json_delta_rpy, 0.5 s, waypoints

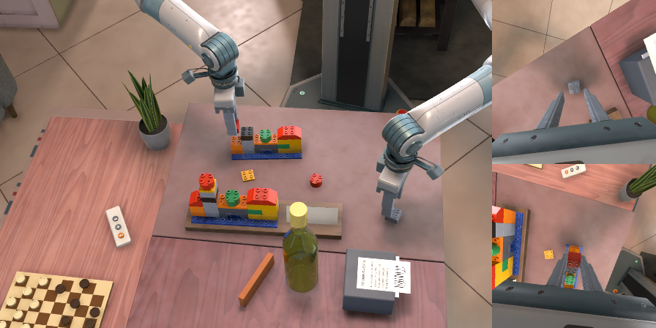R 614 -159 111, 0 0 -100, -95 -30 0, 31. L 698 282 55, 0 -1 -100, 99 -17 0, 50. Base. Camera 1542 347 1323, -54 -28 -80, -35 93 -10

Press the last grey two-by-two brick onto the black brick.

{"right": {"position": {"x": -0.5, "y": 0.0, "z": 0.4}, "grip": 0.00}, "left": {"position": {"x": 3.7, "y": 8.3, "z": -6.3}, "rotation": {"roll": 0.1, "pitch": -0.4, "yaw": -0.6}}}
